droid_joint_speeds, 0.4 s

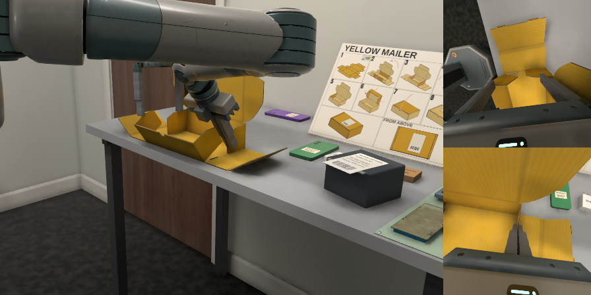R joints 85 32 -103 111 -135 73 -92, 679 -115 32, 56 3 -83, 5 -100 0, 2. L joints 102 27 -113 92 -73 69 -32, 632 118 86, -6 -11 -99, 100 0 -6, 126. Torso joints 654. Base. Camera -175 -915 403, 68 66 -31, 70 -71 2

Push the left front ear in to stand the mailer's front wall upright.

[0.02, 0.01, 0.01, 0.01, 0.03, 0.01, -0.01, 0.73, -0.01, -0.03, -0.01, -0.08, 0.05, 0.03, -0.06, 0.04, -0.001, 0.000, 0.000, 0.000]
